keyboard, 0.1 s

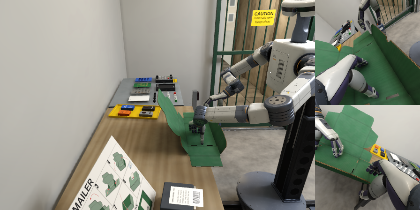R 326 619 1227, -27 93 -23, -96 -25 13, 65, tips 15 7 125, 21 87 125, 4 87 125, -13 87 122, -27 88 109. L 213 662 1013, 6 100 3, 5 3 -100, 93, tips 15 8 124, 21 -98 127, 4 -102 125, -13 -102 122, -28 -101 104. Base. Camera 1528, -1 42 91, 100 3 0

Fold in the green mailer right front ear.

R> a1 f2 x1 L> x2
